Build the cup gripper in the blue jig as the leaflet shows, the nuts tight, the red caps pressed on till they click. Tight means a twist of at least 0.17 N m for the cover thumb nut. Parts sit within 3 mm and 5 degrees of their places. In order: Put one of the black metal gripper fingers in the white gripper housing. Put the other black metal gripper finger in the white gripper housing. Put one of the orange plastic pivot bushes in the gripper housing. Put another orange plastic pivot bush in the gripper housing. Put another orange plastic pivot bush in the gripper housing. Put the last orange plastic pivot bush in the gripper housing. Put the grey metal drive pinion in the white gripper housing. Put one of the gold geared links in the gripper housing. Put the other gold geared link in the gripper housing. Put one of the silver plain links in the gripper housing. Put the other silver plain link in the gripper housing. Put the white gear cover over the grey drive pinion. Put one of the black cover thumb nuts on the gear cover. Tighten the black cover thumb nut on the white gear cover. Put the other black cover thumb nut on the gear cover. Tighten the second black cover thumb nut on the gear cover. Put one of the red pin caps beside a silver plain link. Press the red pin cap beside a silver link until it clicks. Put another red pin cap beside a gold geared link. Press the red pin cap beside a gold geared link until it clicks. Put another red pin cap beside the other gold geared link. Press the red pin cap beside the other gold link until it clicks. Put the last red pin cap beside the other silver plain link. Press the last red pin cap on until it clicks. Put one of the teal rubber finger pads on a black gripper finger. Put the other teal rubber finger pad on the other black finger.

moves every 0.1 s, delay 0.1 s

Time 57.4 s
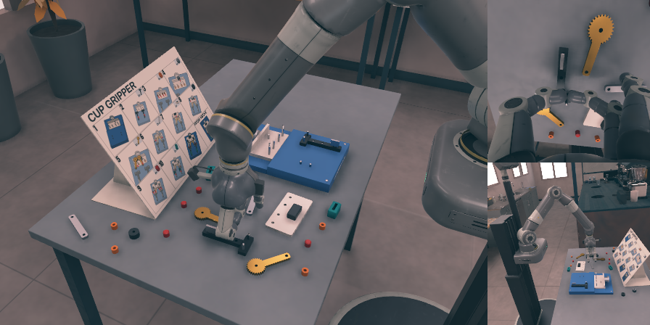C538 R499676420500600500522500598000t500485656i530599675m500508657r470596676e558529404

R515497518500476499500t500502502i500526482m500499503r500529481
R508499509500488499500t500503502r500529481
R501500502t500504502
Rt500505500i500507494m500499501
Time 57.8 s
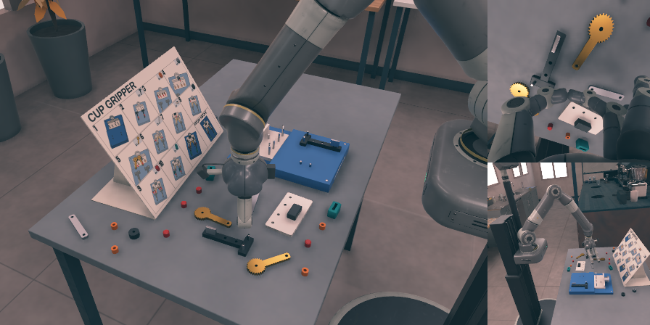C538 R503676424500600500499500600000t500487658i530621660m500508660r470621660e559526409

Rt500501499i500501499m500497499r500501499
R500500500500500500500t500503497i500496503m500494497r500497503
R499497499500501500500t500500498i500497503m500497498r500497502
R498492497500503500500t500495500i500500501m500506500r500499500
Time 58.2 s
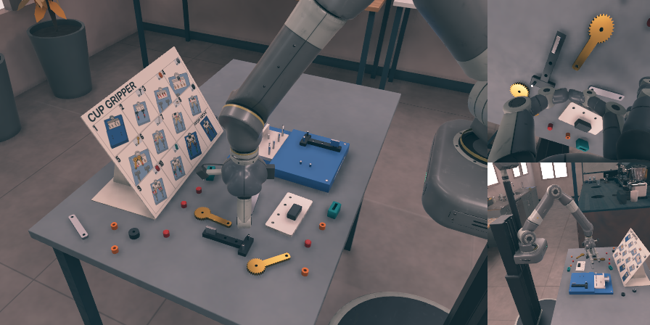C538 R503676424500600500500500600000t500488658i530622659m500507660r470623659e559526409

R494490492500509500500t500489500i500503498m500513500r500502498
R489490486500517500500t500489501m500514501r500503497
R486493481500521500500t500492500r500506494
R486497480500520500500r500503497
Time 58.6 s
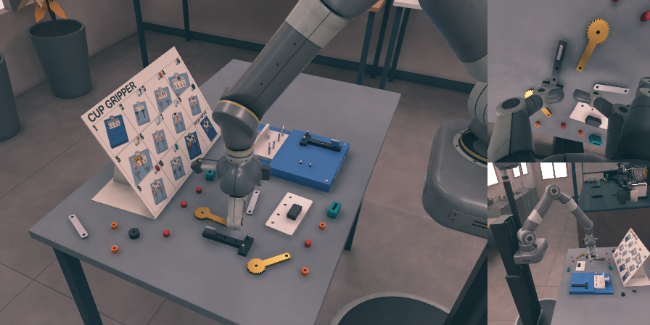C538 R499671420500600500518500598017t500479658i530624658m500520660r470619662e560526405

R489502485500515500500r500503497
R494507492500509500500
R498507498r500503497
hold
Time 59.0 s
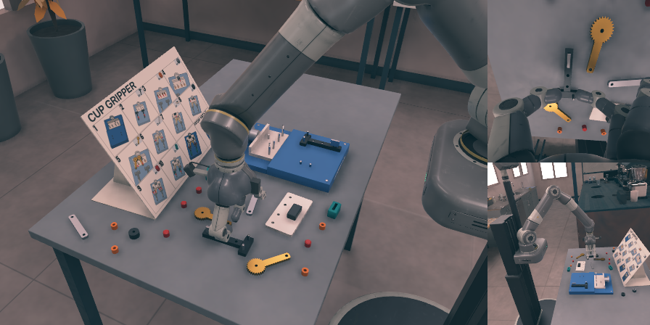C538 R496673414501600500538500593022t500476658i530624657m500522661r470617664e559529399

R500500500500500501500r500505496
hold
hold
R500505500r500505496
